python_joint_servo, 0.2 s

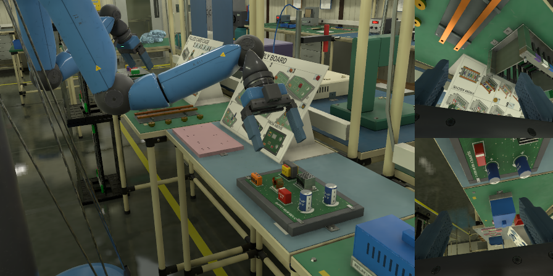R joints 19 12 99 -38 -97 66, 471 -490 163, -4 -63 -77, 100 -7 0, 94. L joints 23 -7 135 0 -98 1, 430 364 214, 47 19 -86, -40 92 -1, 94. Torso joints 741. Camera -10 -1148 468, 40 85 -34, 90 -44 -4
right.servo_j([0.325, 0.210, 1.724, -0.662, -1.694, 1.150])
right.gripper.move(0.094)
left.servo_j([0.403, -0.118, 2.353, 0.004, -1.703, 0.011])
left.gripper.move(0.094)
torso.move(0.741)

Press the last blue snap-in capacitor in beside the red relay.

right.servo_j([0.320, 0.214, 1.727, -0.665, -1.716, 1.151])
left.servo_j([0.402, -0.118, 2.353, 0.004, -1.704, 0.012])
